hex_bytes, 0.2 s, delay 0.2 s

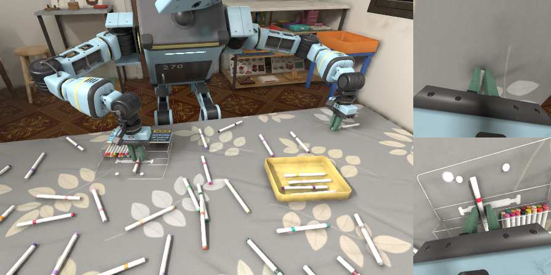R -249 542 659, 0 100 1, -100 0 1, 20. L 552 546 867, -1 100 0, -25 -1 97, 10. Base. Camera 993, 0 57 82, 100 0 0

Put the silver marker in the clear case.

9867F77F47F675B801D2685A7EA751800800800FFF800800800
